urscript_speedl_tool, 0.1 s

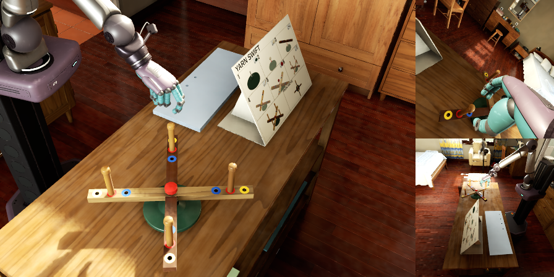R -103 723 885, 2 100 0, 88 -2 -47, 50, tips 15 14 124, 24 80 125, 7 79 125, -10 40 66, -21 39 59. Camera 979, 1 69 72, 100 -2 0

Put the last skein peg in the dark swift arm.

speedl(in_tool([0.000, -0.141, -0.098, 0.00, 0.00, 0.00]), a=5)
rq_move(122)
set_thumb([0.000, 0.000, 0.000])
set_index([0.000, 0.000, 0.000])
set_middle([0.000, 0.000, 0.000])
set_ring([0.000, 0.000, 0.000])
set_little([0.000, 0.000, 0.000])
